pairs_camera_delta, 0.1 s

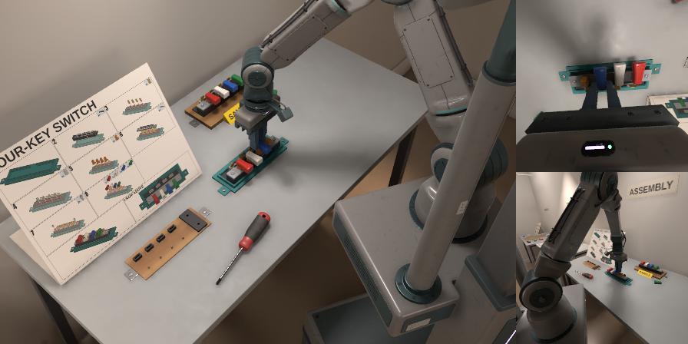R -1 -75 1417, 0 67 74, -65 56 -51, 16. Base. Camera 1076, 1 -67 -75

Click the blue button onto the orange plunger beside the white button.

position x=+1 y=+4 z=+5 grip=-16 | base forward=+0 left=+0 turn_left=+0.0
